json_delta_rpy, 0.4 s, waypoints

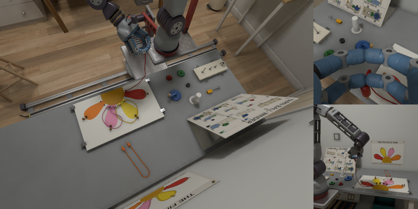R 497 -235 281, 65 46 -60, 58 -82 0, 0, tips 18 -6 132, 18 5 132, -18 7 132, -18 -7 132. Base. Camera 891 -418 790, -27 22 -94, 42 90 9

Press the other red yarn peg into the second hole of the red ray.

{"arm": {"thumb": {"thumb_x": 0.0, "thumb_y": 7.1, "thumb_z": -4.7}, "index": {"index_x": 0.0, "index_y": -11.1, "index_z": -6.7}, "middle": {"middle_x": 0.0, "middle_y": -10.9, "middle_z": -6.2}, "ring": {"ring_x": 0.0, "ring_y": 11.1, "ring_z": -6.2}}}
